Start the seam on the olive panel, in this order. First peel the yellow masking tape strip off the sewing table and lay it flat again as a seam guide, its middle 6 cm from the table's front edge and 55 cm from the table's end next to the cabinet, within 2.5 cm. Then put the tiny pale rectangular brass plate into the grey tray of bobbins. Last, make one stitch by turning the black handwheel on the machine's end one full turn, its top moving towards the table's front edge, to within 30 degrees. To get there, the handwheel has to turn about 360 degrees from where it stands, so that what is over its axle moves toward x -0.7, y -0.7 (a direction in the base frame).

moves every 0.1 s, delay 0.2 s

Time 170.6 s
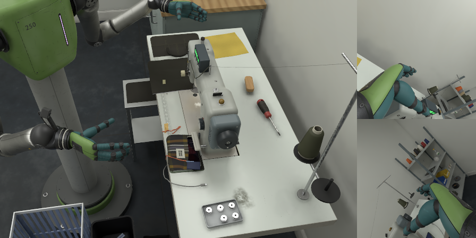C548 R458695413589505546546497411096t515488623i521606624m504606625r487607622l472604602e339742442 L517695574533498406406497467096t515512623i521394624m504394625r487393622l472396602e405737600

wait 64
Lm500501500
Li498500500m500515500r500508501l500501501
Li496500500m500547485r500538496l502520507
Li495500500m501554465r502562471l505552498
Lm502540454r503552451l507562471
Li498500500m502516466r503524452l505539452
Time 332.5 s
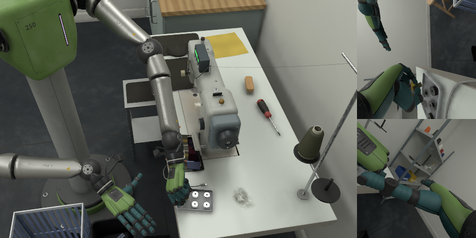C548 R468762378531590469568456442096t622501531i526636605m504653602r482645597l462624585e350720409 L509772401559571461551505586003t519467607i519443608m506456564r490458557l478459552e477691508

L499506501
L500505500
L500504500
L499504499
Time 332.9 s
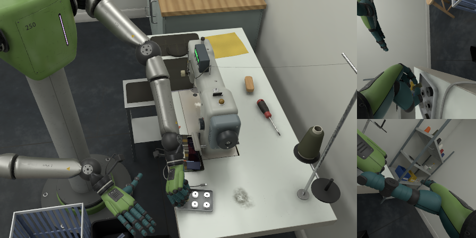C548 R468762378531590469568456442096t622501531i526636605m504653602r482645597l462624585e350720409 L509774401559571461551505586003t518467607i519443608m506456564r490458557l478459552e476692508

L500505500
L500505500
L500504500
L500504500
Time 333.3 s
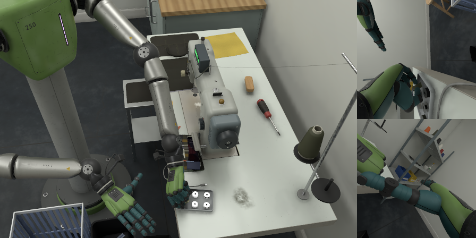C548 R468762378531590469568456442096t622501531i526636605m504653602r482645597l462624585e350720409 L509776401559571461551505586003t518467607i519443608m506456564r490458557l478459552e474693506

L500504500
hold
L500499500
hold
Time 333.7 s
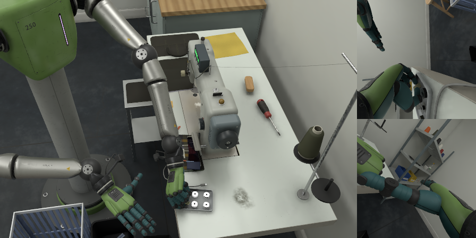C548 R468762378531590469568456442096t622501531i526636605m504653602r482645597l462624585e350720409 L509778401559571461551505586003t517467607i519443608m506456564r490458557l478459552e472694505

hold
hold
hold
hold
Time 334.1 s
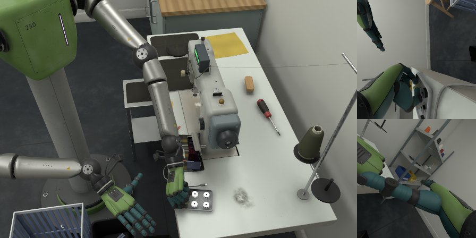C548 R468762378531590469568456442096t622501531i526636605m504653602r482645597l462624585e350720409 L509777401559571461551505586003t517467607i519443608m506456564r490458557l478459552e473694505

Lt501495497
Lt501498499i500502499
Lt500501500i500499500
hold
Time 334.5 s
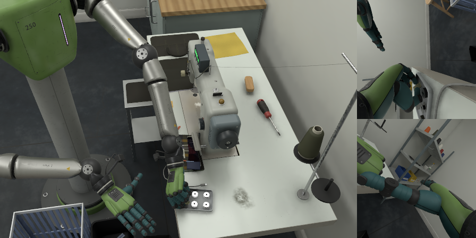C548 R468762378531590469568456442096t622501531i526636605m504653602r482645597l462624585e350720409 L509777401559571461551505586003t518467607i519443608m506456564r490458557l478459552e473694505

Lt500502500i500498500
Lt500506501i499493500m500501504r500501502l500501502
Lt500505500i499492500m500500506r500501504l500501504
Lt500503499m500500506l500501503
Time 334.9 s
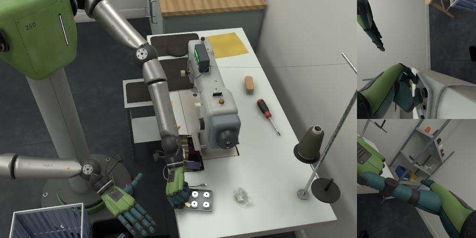C548 R468762378531590469568456442096t622501531i526636605m504653602r482645597l462624585e350720409 L509777401559571461551505586005t518469607i519441608m506456564r490458557l478459552e473694505

Lt500500499m500500506
Lr500500502l500500502
hold
Lm500500501r500500502
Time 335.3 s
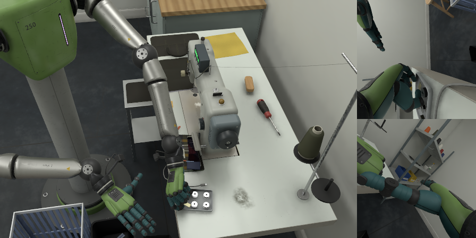C548 R468762378531590469568456442096t622501531i526636605m504653602r482645597l462624585e350720409 L509777401559571461551505586013t518473607i518434608m506456572r490459561l478460555e473694505

Lm500500501r500500502l501500502
Lr500500502
Lr500500502
L500499500l500501501
L500497500r500501501
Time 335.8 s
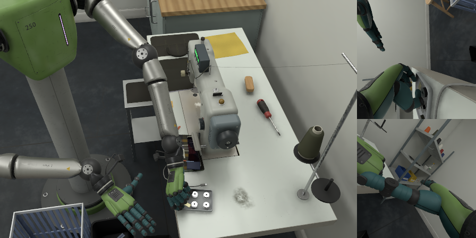C548 R468762378531590469568456442096t622501531i526636605m504653602r482645597l462624585e350720409 L509777401559571461551505586012t518472607i518434608m506456574r490459565l479460559e473694505

L500494500
L500491500
L500487500
L500485501
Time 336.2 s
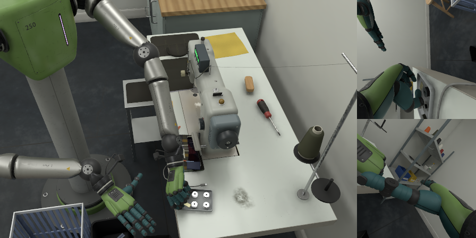C548 R468762378531590469568456442096t622501531i526636605m504653602r482645597l462624585e350720409 L509776401559571461551505586012t518472607i518434608m506456574r490460566l478461559e474693506

L500489500
L500495500
hold
hold
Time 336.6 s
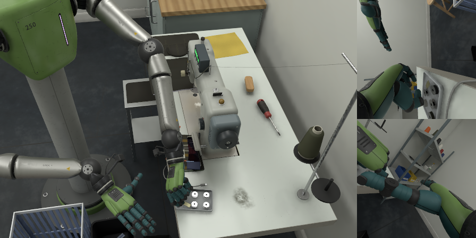C548 R468762378531590469568456442096t622501531i526636605m504653602r482645597l462624585e350720409 L509770401559571461551505586012t518472607i518434608m506456574r490460566l478461559e478692510

hold
hold
hold
hold
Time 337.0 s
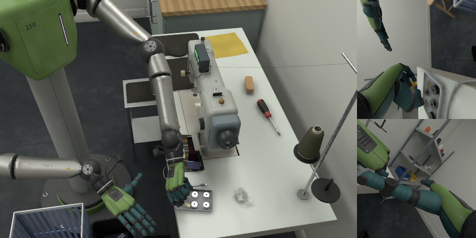C548 R468762378531590469568456442096t622501531i526636605m504653602r482645597l462624585e350720409 L509770401559571461551505586012t518472607i518434608m506456574r490460566l478461559e478692510

hold
hold
hold
hold
